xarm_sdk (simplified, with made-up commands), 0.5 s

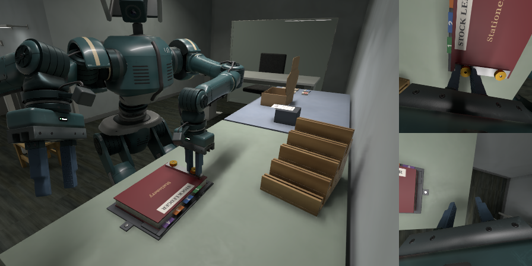R 467 -446 184, 40 -20 -90, 51 -77 39, 46. L 447 -106 56, 1 1 -100, -99 -11 -1, 23. Base. Camera 849 -502 410, -64 66 -39, 72 70 1
right.set_servo_cartesian([467.4, -446.3, 184.2, 156.3, -11.8, 38.5])
right.set_gripper_position(354)
left.set_servo_cartesian([447.1, -106.1, 56.1, -179.2, 0.7, -83.8])
left.set_gripper_position(174)
base.move(0.0, 0.0, 0.0)

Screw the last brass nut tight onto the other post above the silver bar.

right.set_servo_cartesian([467.5, -446.2, 184.2, 156.3, -11.8, 38.5])
left.set_servo_cartesian([447.1, -106.1, 56.2, -180.2, 1.0, -147.4])
left.set_gripper_position(155)
